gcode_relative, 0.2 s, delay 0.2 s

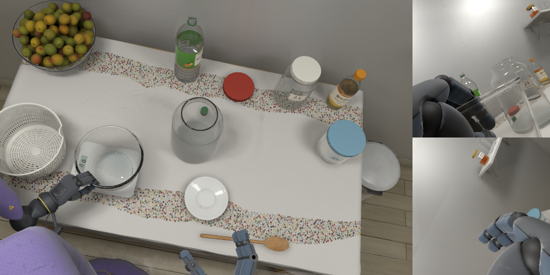R 404 -25 1421, 29 95 8, 92 -25 -31, 83, tips 17 -11 104, 26 92 107, 7 92 107. L 290 335 891, 70 -6 -71, -70 -28 -66, 2, tips 19 -34 104, 26 -51 106, 7 -51 106. Camera 307 -28 2046, 29 24 -93, 81 -57 10

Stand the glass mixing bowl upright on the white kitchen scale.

T2 G91 G1 X-1.9 Y1.5 Z-4.8 A0.8 B-1.1 C0.0 S0.0
